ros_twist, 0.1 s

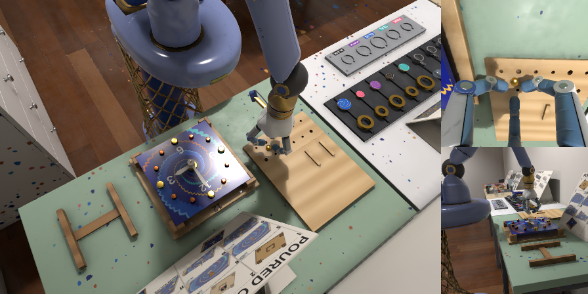R 463 49 42, 0 1 -100, 47 88 1, 24, tips 0 -20 133, 17 10 133, -17 10 133. Base. Camera 721 -294 715, -41 29 -86, 55 83 1

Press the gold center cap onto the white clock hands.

twist: {linear: {x: 0.002, y: 0.001, z: -0.078}, angular: {x: 0.00, y: 0.00, z: 0.00}}
gripper: {position: 0.024}
thumb: {thumb_x: 0.000, thumb_y: 0.000, thumb_z: 0.000}
index: {index_x: 0.000, index_y: 0.000, index_z: 0.000}
middle: {middle_x: 0.000, middle_y: 0.000, middle_z: 0.000}
cmd_vel: {linear: {x: 0.000, y: 0.000}, angular: {z: 0.00}}
